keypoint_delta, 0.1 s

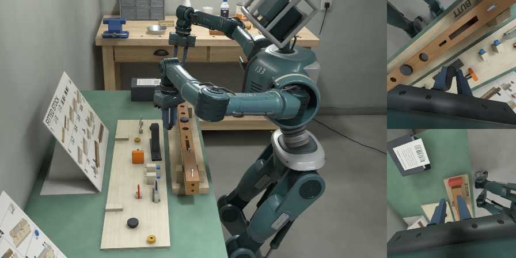R -41 651 1864, -10 99 -8, 99 11 8, 26. L -62 723 1412, -1 100 -1, -68 -1 -74, 24. Base. Camera 1733, 1 47 88, 100 -3 0

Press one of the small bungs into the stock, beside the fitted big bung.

R500500500 L514497552513501522485501483 B500500500
